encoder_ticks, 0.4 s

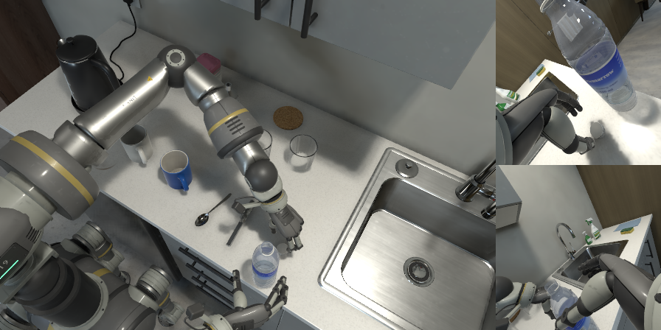R joints 84 11 -76 89 -112 24 -99, 565 250 209, -34 88 -34, 93 37 3, 81, tips 12 -8 104, 18 86 105, 3 86 105, -10 87 102, -23 83 88. L joints -18 105 10 108 88 -30 13, 545 399 74, -1 0 -100, -97 26 1, 46, tips 13 -10 104, 20 -69 105, 5 -69 105, -8 -34 56, -18 -33 50. Torso joints 240. Camera 660 61 951, -29 46 -84, 84 53 0
3006,2173,1180,3063,776,2325,916,81,12,-8,104,18,86,105,3,86,105,-10,87,102,-23,83,88,1840,3243,2163,3280,3049,1704,2200,46,13,-10,104,20,-69,105,5,-69,105,-8,-34,56,-18,-33,50,240

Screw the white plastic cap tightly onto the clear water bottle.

3006,2173,1180,3064,774,2326,918,81,13,-7,104,18,87,105,3,87,106,-11,87,102,-24,85,87,1718,3276,2191,3250,3007,1803,2242,46,13,-10,104,21,-69,105,5,-68,106,-9,-34,55,-18,-33,50,240
